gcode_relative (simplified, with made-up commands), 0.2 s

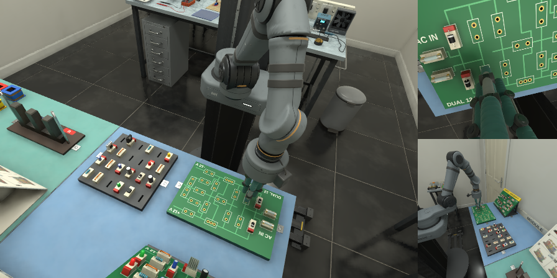R 457 220 862, 0 -1 -100, 50 -87 0, 19. Base. Camera 843 193 1466, -65 -20 -73, -39 92 9

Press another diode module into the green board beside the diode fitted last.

G91 G1 X0.0 Y2.5 Z-9.1 A0.0 B0.0 C0.0 S0.2
